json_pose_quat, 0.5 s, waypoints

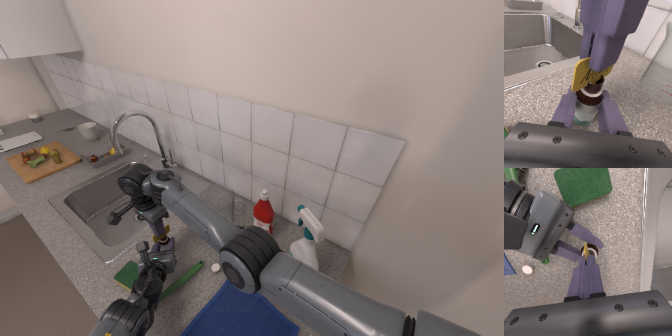R 720 -176 131, 0 0 -100, 99 15 0, 1. L 724 -181 54, 74 -58 -34, -62 -78 0, 34. Base. Camera 219 -64 693, 54 -59 -60, -74 -67 0
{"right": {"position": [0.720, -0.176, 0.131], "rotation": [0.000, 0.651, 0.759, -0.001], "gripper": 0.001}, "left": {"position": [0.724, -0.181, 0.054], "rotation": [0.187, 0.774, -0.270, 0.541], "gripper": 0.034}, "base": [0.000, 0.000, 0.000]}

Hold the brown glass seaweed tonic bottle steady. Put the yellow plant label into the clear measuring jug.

{"right": {"position": [0.721, -0.177, 0.145], "rotation": [0.003, 0.645, 0.764, -0.004], "gripper": 0.000}, "left": {"position": [0.721, -0.179, 0.039], "rotation": [0.185, 0.783, -0.276, 0.526], "gripper": 0.000}, "base": [0.001, 0.000, -0.001]}
